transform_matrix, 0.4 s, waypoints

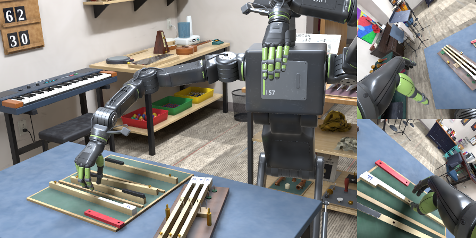R 541 -565 883, -1 0 -100, 97 -25 -1, 25, tips 15 27 124, 24 67 126, 6 67 125, -10 41 66, -21 39 60. L 427 -4 1251, 0 0 -100, -100 0 0, 96, tips 15 12 123, 21 -106 124, 4 -106 125, -13 -107 122, -28 -104 102. Base. Camera 1752 185 1556, -89 -32 -32, -32 94 -5
right matrix: 0.252 0.968 -0.005 0.541 0.968 -0.252 0.002 -0.565 0.001 -0.006 -1.000 0.883; gripper: 0.025; thumb: 0.015 0.027 0.124; index: 0.024 0.067 0.126; middle: 0.006 0.067 0.125; ring: -0.010 0.041 0.066; little: -0.021 0.039 0.060
left matrix: 0.001 -1.000 -0.002 0.427 -1.000 -0.001 0.001 -0.004 -0.001 0.002 -1.000 1.251; gripper: 0.096; thumb: 0.015 0.012 0.123; index: 0.021 -0.106 0.124; middle: 0.004 -0.106 0.125; ring: -0.013 -0.107 0.122; little: -0.028 -0.104 0.102
base: 0.000 0.000 0.000

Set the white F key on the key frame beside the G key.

right matrix: 0.285 0.958 -0.002 0.541 0.958 -0.285 -0.006 -0.571 -0.006 -0.001 -1.000 0.883; ring: -0.010 0.041 0.067
left matrix: 0.001 -1.000 -0.001 0.427 -1.000 -0.001 0.001 -0.004 -0.001 0.001 -1.000 1.251
